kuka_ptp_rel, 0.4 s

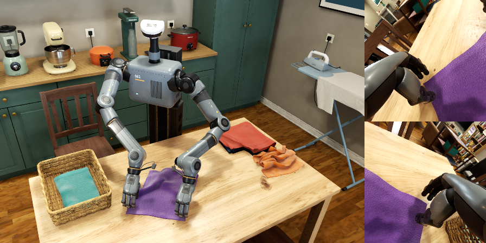R joints 76 4 -101 58 43 -50 89, 629 162 808, 2 0 -100, 99 16 2, 44, tips 16 16 123, 26 77 125, 6 77 125, -15 77 121. L joints 6 49 -20 97 28 -52 34, 581 388 801, 1 0 -100, -99 -11 -1, 43, tips 17 -17 124, 26 -77 125, 6 -77 124, -15 -77 121. Torso joints 672. Base. Camera 1532 722 1915, -80 -29 -53, -36 93 3

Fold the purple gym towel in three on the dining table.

R: PTP_REL {A1 -2.94, A2 -3.59, A3 -1.38, A4 -6.66, A5 -0.29, A6 3.54, A7 -1.91}
R: GRIP(44.1)
L: PTP_REL {A1 -0.49, A2 -1.86, A3 -1.38, A4 -2.54, A5 -2.55, A6 2.33, A7 0.23}
